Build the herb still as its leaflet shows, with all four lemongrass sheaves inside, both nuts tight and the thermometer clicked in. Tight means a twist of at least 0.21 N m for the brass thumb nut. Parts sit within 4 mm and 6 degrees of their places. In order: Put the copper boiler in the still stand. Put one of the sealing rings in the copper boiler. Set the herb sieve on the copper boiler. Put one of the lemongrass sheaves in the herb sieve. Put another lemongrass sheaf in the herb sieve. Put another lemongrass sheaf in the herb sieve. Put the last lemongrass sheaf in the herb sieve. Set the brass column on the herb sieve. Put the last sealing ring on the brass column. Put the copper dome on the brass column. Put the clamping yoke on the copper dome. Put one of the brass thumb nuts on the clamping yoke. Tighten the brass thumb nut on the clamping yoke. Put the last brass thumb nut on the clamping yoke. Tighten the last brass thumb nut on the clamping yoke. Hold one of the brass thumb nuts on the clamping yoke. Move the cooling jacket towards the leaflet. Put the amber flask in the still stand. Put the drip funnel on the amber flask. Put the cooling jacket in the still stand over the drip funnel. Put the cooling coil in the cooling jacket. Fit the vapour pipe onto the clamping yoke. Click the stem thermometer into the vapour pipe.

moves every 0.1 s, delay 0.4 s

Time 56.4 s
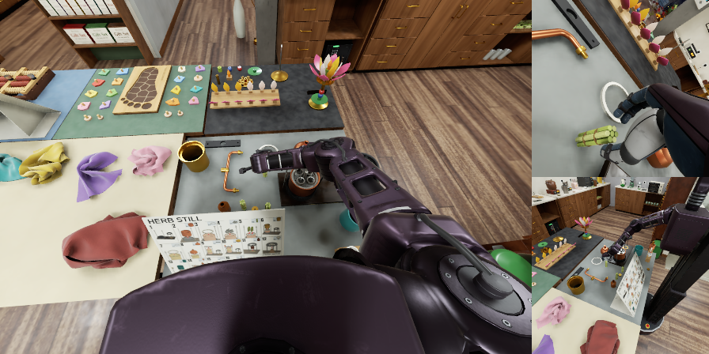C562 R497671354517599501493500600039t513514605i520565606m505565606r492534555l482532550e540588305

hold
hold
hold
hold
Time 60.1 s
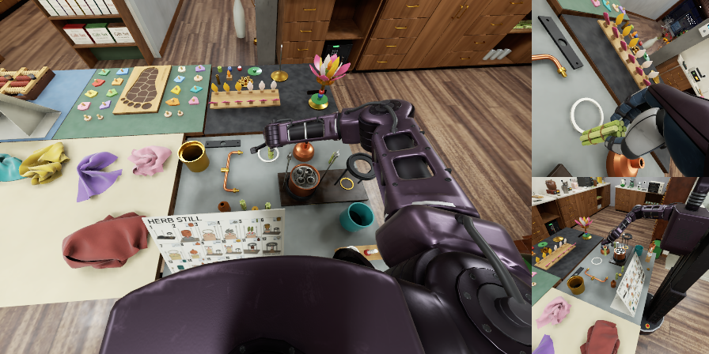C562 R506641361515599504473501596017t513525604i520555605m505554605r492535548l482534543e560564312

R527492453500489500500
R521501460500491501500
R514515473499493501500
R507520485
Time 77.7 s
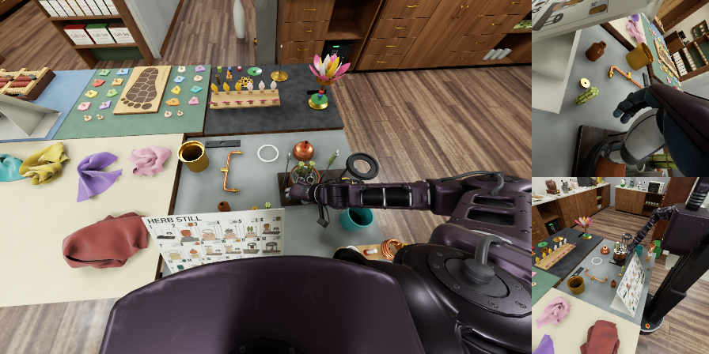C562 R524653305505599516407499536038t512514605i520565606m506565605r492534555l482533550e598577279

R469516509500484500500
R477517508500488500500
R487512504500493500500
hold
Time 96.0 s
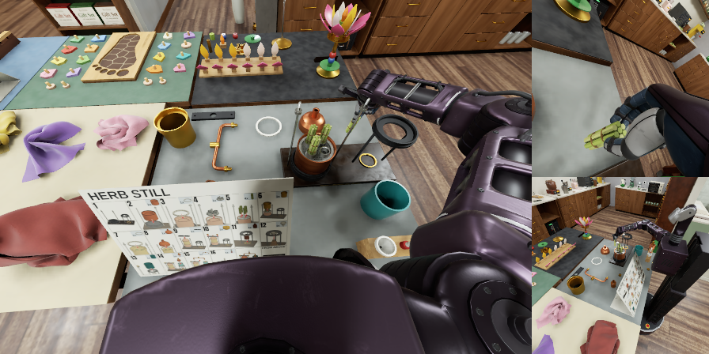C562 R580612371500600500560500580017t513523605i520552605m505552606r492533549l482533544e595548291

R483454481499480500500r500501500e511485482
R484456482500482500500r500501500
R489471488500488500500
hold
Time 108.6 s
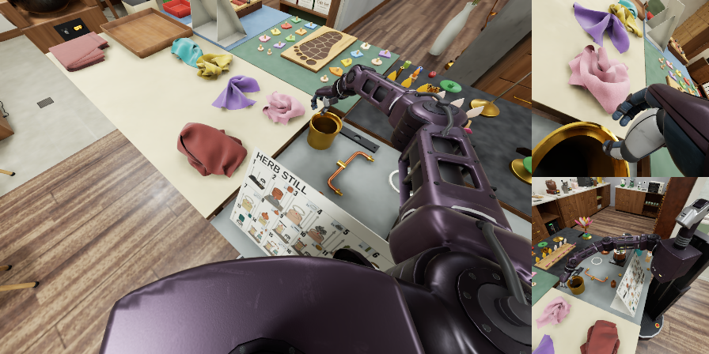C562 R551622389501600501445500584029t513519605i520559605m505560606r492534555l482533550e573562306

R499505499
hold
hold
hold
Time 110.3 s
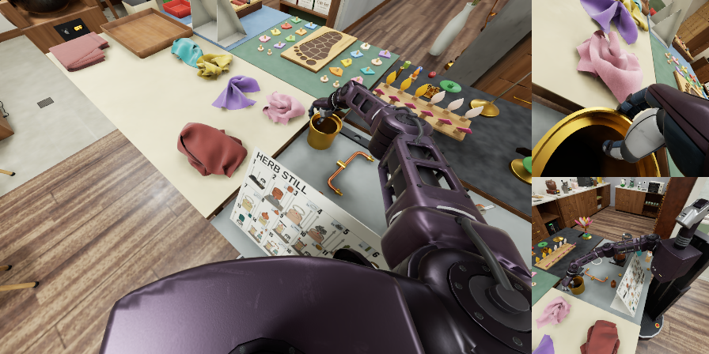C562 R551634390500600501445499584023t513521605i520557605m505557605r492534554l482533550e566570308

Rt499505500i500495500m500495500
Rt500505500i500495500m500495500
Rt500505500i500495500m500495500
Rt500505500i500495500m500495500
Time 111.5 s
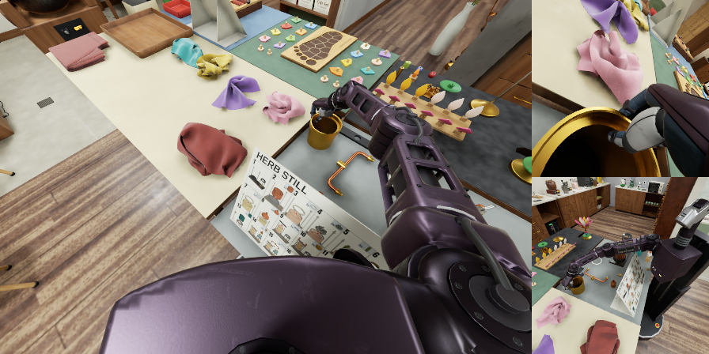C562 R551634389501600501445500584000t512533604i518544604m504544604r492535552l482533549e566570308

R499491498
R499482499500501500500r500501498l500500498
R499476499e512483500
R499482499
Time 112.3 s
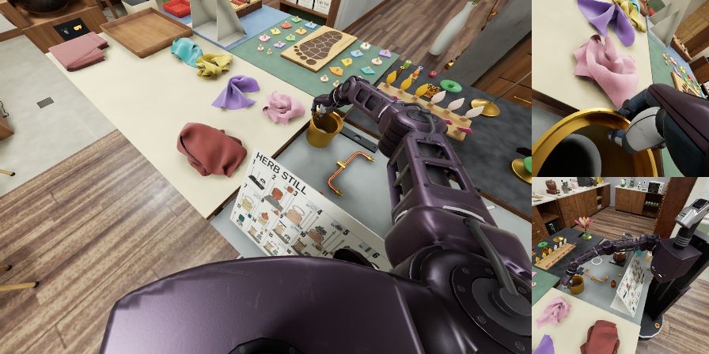C562 R551628389501600501446500584000t513533604i520544604m505544604r492536548l482534544e571565307

R488464477498506499500
R486454468498507499500
R486453467498508499500
R485453468498508499500
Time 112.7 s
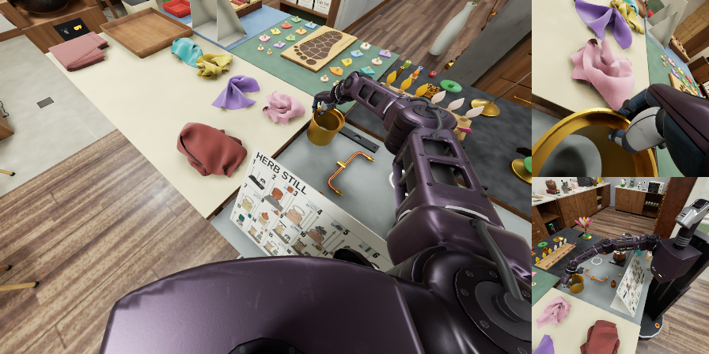C562 R551627389500600501446499584000t513533604i520544604m505544604r492536548l482533544e571564307

R485455469498508499500e516468486
R490467478498506499500e510478490
R496485490e504490495
R498496498e500496499
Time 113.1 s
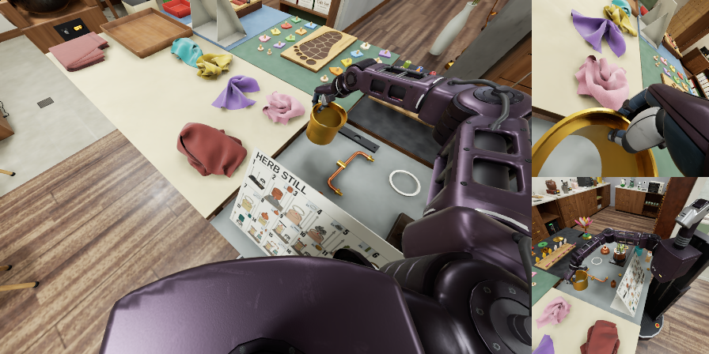C562 R546609377502600499455501589000t513533604i520544604m505544604r492536548l482533544e587547299

hold
hold
R499497498
hold
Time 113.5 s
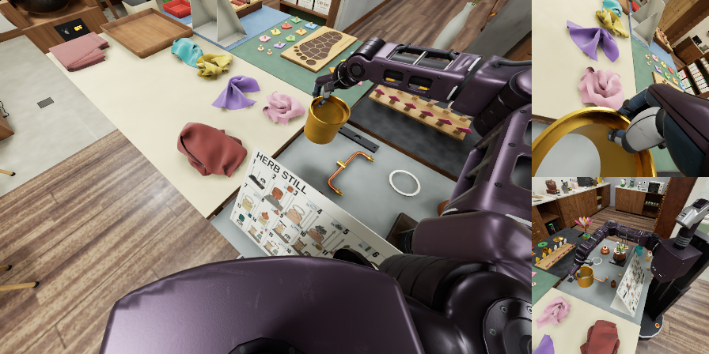C562 R543599370502600498461502592000t513533604i520544604m505544604r492536548l482533544e590541297

B500500498
B500498492
B500495481
B500491469
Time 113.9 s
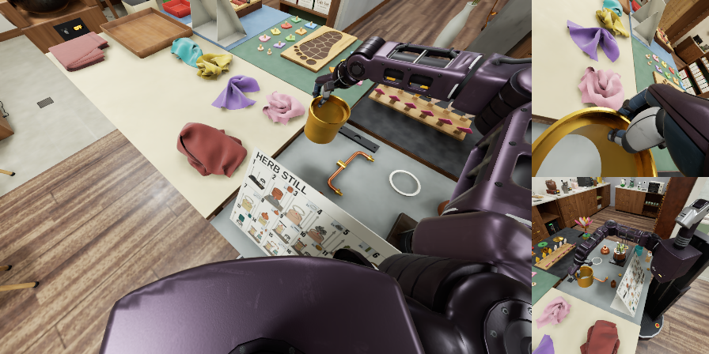C562 R543598370502600498461503592000t513533604i520544604m505544604r492536548l482533544e590540296

Rt503532481i496485493r499501499l500501499 B501488457
B501486447
B500484439
R498498498 B500481432
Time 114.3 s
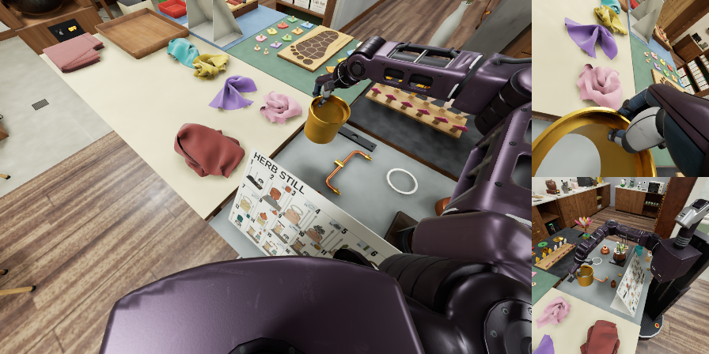C562 R543598370502600498461503592000t513533604i520544604m505544604r492536548l482533544e590540296

B500480427
B500479422
B500479420
B500478419
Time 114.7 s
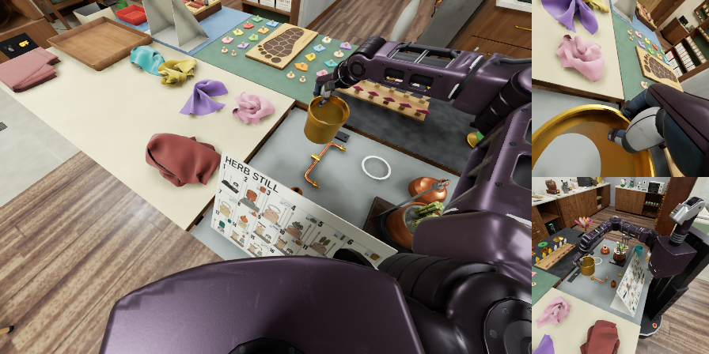C562 R543599370502600498461503592000t513533604i518545605m505544604r491536547l482534543e593540294

B500478419
B500479423
B500481429
B500482434
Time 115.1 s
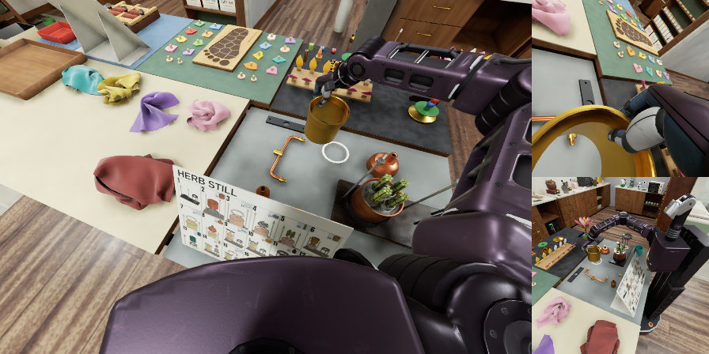C562 R543599370502600498461503592000t513533604i518545605m505544604r491536547l482534543e593540293

B500485441
B501487452
Rt502532482i498484492l500501500 B501490462
B500493473
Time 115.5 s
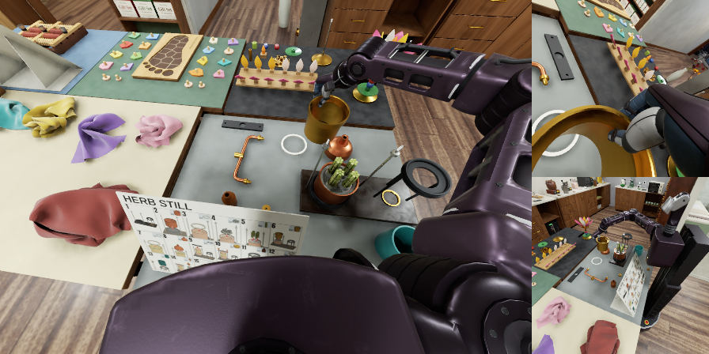C562 R543599370502600498461503592000t513533604i518545605m505544604r491536547l482534543e592540294

B500496485
hold
hold
hold
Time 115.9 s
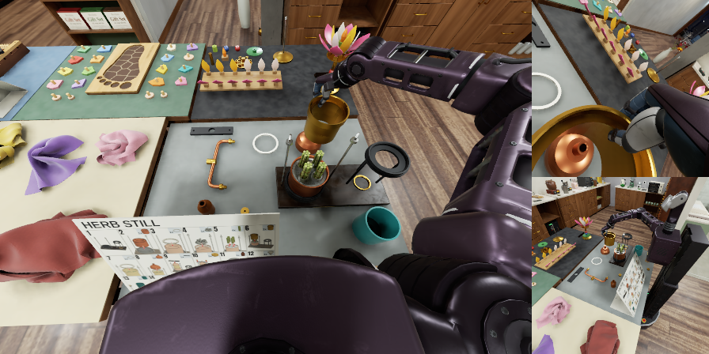C562 R542598370502600498461503592000t513533604i518545605m505544604r491536547l481535543e589541296

hold
hold
hold
hold
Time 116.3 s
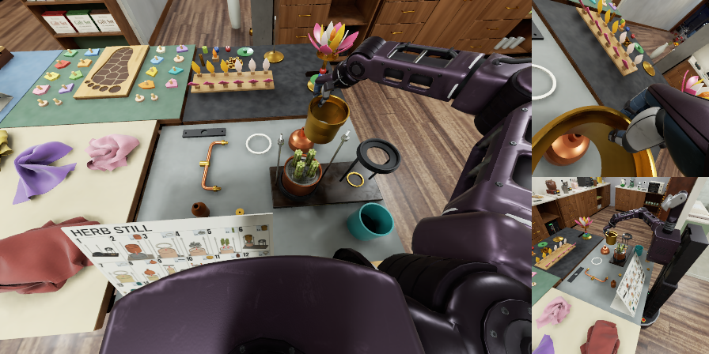C562 R543598370502600498461503592000t512533604i518544605m505544604r491537547l481535543e590541296

R495477499
R489457498
R477452497
R466461496499501499500
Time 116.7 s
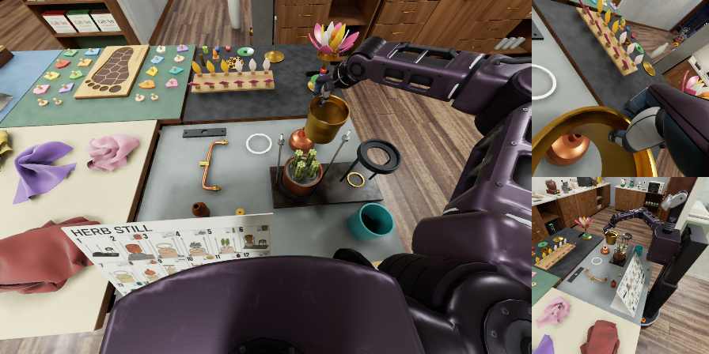C562 R543598370502600498461503592000t512533604i518544605m505544604r491537547l481535543e590541296

R457470493498501499500e479481512
R455478487498502499500e479480510
R466481473498502499500e491482501
R481480459498502499500e505484491
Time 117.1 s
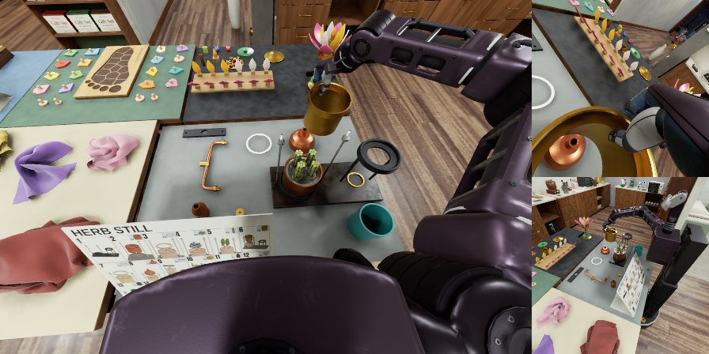C562 R538586370502600498461503592000t512533604i518544605m505544604r491537547l481535543e588535297

R496479452e516486483
R505483450498501500500e521490479
R509493450497502499500e523495478
R509506453e522502480
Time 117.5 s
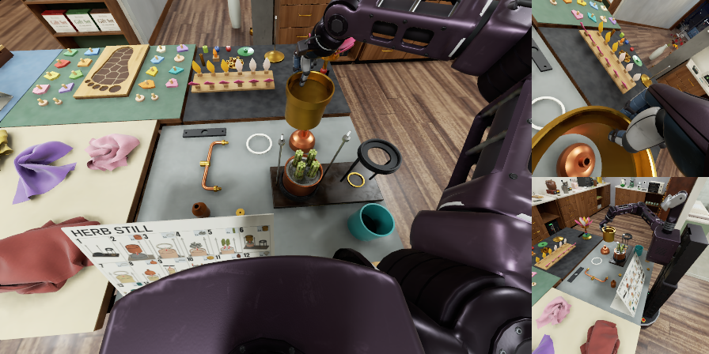C562 R522576364503600496463505593000t512533604i518544605m505544604r491537547l481535543e582528300

R506524465497501499500t502532481e517510488
R504540478e510517497
R501548490498501499500e505522504
R500547496e502522506
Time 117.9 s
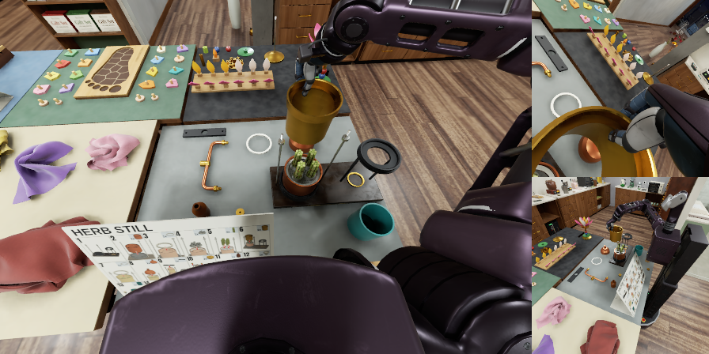C562 R523571342504600495466506594000t512533604i518544605m505544604r491537547l481535543e591524291

R499541498e498519507
R499533498499500500500e499515505
R499518498e501510502
R499505499e501503500
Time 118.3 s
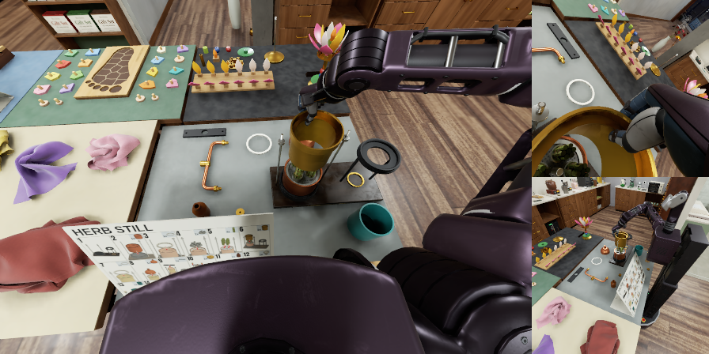C562 R525585334504600493467508594000t512533604i518544605m505544604r491537547l481535543e593530291

Re500499500
hold
hold
R500500499499500501500
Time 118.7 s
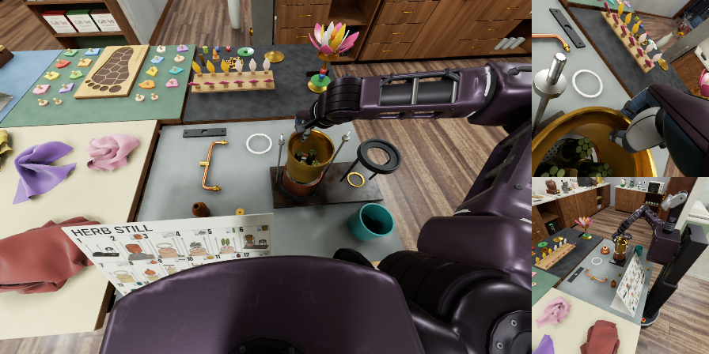C562 R525599334504600492468509594000t512533604i518544605m505544604r491537547l481535543e593537293

R501501499
R501503499
R499505499499500500500
R498506499
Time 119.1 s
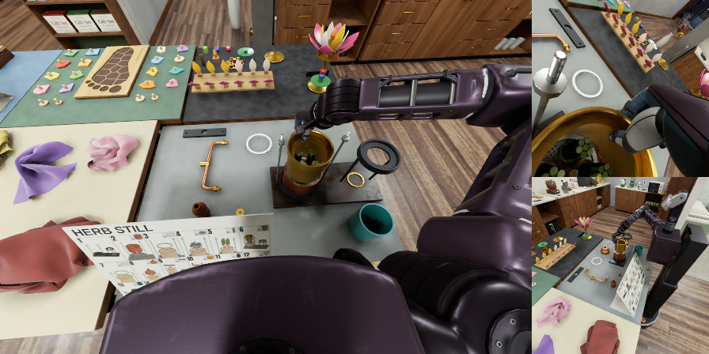C562 R525600334504600492468509594000t512533604i518544605m505544604r491537547l481535543e593537293

R498505500
R499505499
R499505499
R499503499
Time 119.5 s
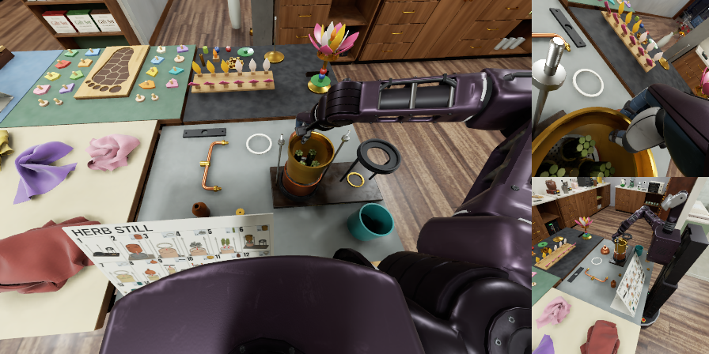C562 R525602334503600492467509594000t512533604i518544605m505544604r491537547l481535543e593539293

hold
hold
R499500498500500500500t501525488i499487494m499488493
Rt500509497i500496499m500496498
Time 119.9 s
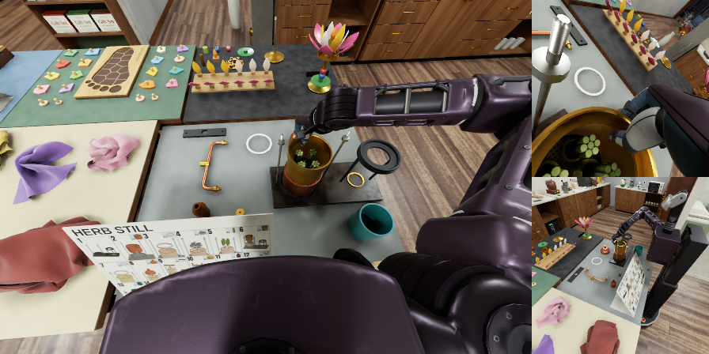C562 R525605334503600492467509594000t511533604i518544605m505544604r491537547l481535543e593540293

Rt500499500i499501500m500501500
Rt500497500i497503500m500503500
R499500499t500496500i499504500m500505500
Rt500486500i500513500m500515500r500498502l501498502
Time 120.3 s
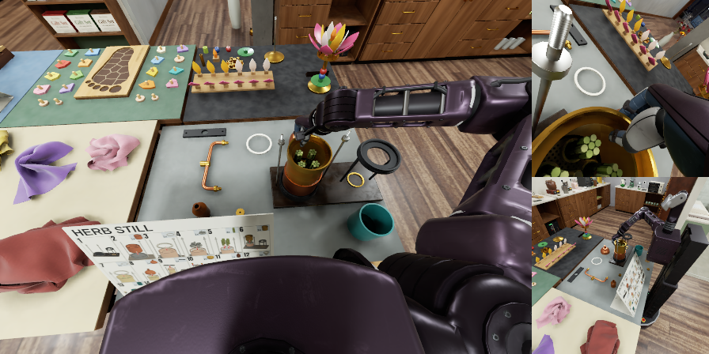C562 R525605334502600492467508594000t512532604i521544605m505544605r491537547l481535543e593540293

Rt500489500i501513500r500499503l500499502
Ri501509500m500508500r500499504l500499503
Rt501498500i501503500
Rr501498503
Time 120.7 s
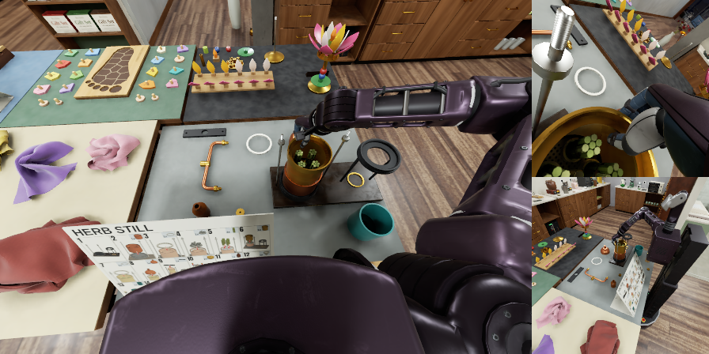C562 R525605334503600492467509594012t512526604i518551605m505551605r491536547l481535543e593540293

Rr501498503l501498503
Rr500499504l501499503
hold
hold
Rr500501503l500500501
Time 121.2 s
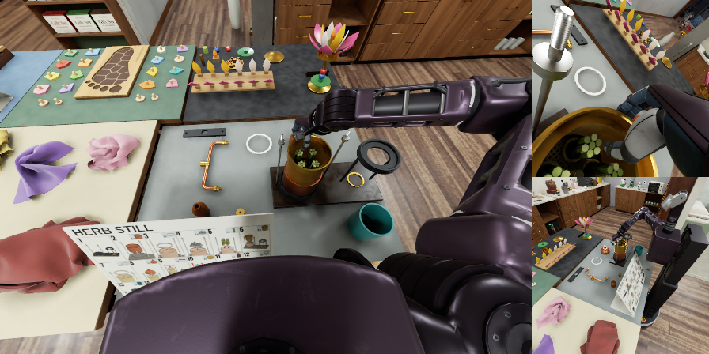C562 R525605334503600492467509594028t513519604i520559605m505560605r492534552l481534546e593540293

R499497499t500494500i500507500m500506500
R499480500t500483500i500517500m500517500r500501503
R499462503r500500501e502479494
R501457513501498500500m500510500r500500499e501477494
R503460526502495500500e499481496
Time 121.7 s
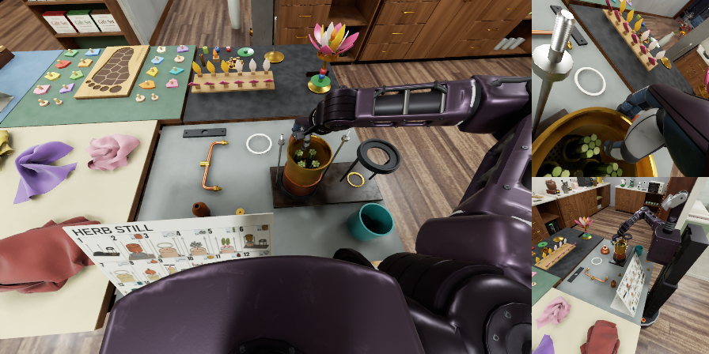C562 R525604334503600492467509594028t513519604i520560605m505560605r492534555l482533550e593540293

R505463534502494501500
R504466533502494501500
R502478520
R500491507
